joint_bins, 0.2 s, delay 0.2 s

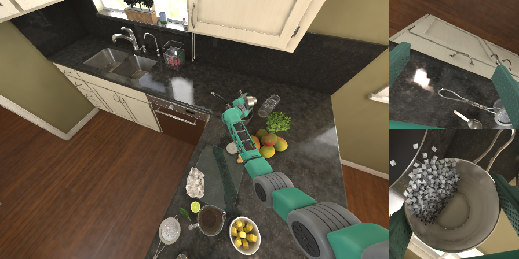R joints 25 16 12 58 90 63 -72, 528 -683 1087, 20 -94 -27, 76 -3 65, 87. L joints 35 -48 65 94 124 143 -52, 274 424 1103, 2 0 -100, 63 -78 1, 104. Torso joints 593. Base. Head -37 58. Camera 255 -41 1721, 42 -32 -85, -60 -80 0

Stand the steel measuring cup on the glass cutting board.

128 128 128 128 128 128 128 147 128 128 128 128 128 128 128 255 128 128 128 128 128 128
